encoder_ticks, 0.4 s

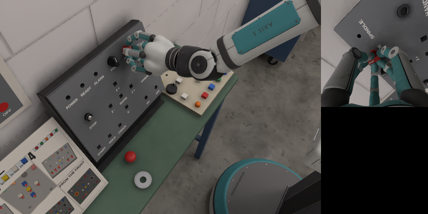R joints -31 25 112 -123 36 52, 711 253 301, 93 -1 -37, 1 100 0, 9, tips 0 -13 144, 19 -6 147, 7 10 144, -7 10 144, -20 -6 147. Torso joints 774. Base. Camera 341 665 831, 30 -47 -83, -82 -58 4
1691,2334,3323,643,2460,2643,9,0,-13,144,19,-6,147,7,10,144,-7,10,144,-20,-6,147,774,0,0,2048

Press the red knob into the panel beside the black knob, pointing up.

1697,2352,3303,638,2455,2643,0,0,-3,138,-4,-1,132,3,0,138,-2,-1,137,5,-1,132,774,0,0,2048
